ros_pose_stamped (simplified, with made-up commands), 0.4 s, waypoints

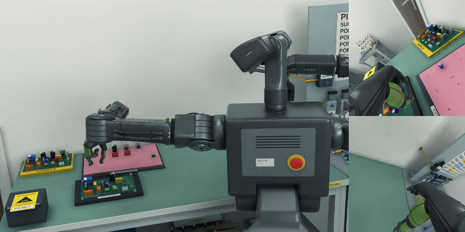R 459 -38 1053, 0 0 -100, 97 -26 0, 96, tips 15 -12 123, 21 106 124, 4 106 125, -13 107 122, -28 104 102. L 297 671 898, -2 1 -100, 35 -94 -2, 12, tips 15 -28 125, 15 -66 126, 6 -43 74, -10 -40 66, -21 -40 59. Base. Camera -1204 83 1559, 94 17 -30, 15 -99 -7
right_pose: {position: {x: 0.4593, y: -0.0383, z: 1.0534}, orientation: {x: 0.793, y: 0.609, z: -0.001, w: 0.001}}
right_gripper: {position: 0.0960}
right_thumb: {thumb_x: 0.0150, thumb_y: -0.0120, thumb_z: 0.1231}
right_index: {index_x: 0.0211, index_y: 0.1056, index_z: 0.1242}
right_middle: {middle_x: 0.0039, middle_y: 0.1063, middle_z: 0.1253}
right_ring: {ring_x: -0.0125, ring_y: 0.1067, ring_z: 0.1216}
right_little: {little_x: -0.0282, little_y: 0.1044, little_z: 0.1022}
left_pose: {position: {x: 0.2968, y: 0.6706, z: 0.8979}, orientation: {x: -0.984, y: -0.179, z: 0.007, w: 0.006}}
left_gripper: {position: 0.0119}
left_thumb: {thumb_x: 0.0154, thumb_y: -0.0278, thumb_z: 0.1246}
left_index: {index_x: 0.0153, index_y: -0.0662, index_z: 0.1258}
left_middle: {middle_x: 0.0062, middle_y: -0.0431, middle_z: 0.0739}
left_ring: {ring_x: -0.0097, ring_y: -0.0402, ring_z: 0.0656}
left_little: {little_x: -0.0214, little_y: -0.0395, little_z: 0.0594}
base: {forward: 0.0000, left: 0.0000, turn_left: 0.000}

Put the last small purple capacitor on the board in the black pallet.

right_pose: {position: {x: 0.4592, y: -0.0383, z: 1.0533}, orientation: {x: 0.793, y: 0.609, z: -0.001, w: 0.000}}
left_pose: {position: {x: 0.3751, y: 0.7233, z: 0.8911}, orientation: {x: -0.992, y: 0.126, z: 0.004, w: -0.001}}
left_gripper: {position: 0.0120}
left_thumb: {thumb_x: 0.0155, thumb_y: -0.0272, thumb_z: 0.1247}
left_index: {index_x: 0.0151, index_y: -0.0658, index_z: 0.1258}
left_middle: {middle_x: 0.0062, middle_y: -0.0433, middle_z: 0.0741}
left_ring: {ring_x: -0.0097, ring_y: -0.0402, ring_z: 0.0657}
left_little: {little_x: -0.0212, little_y: -0.0398, little_z: 0.0587}
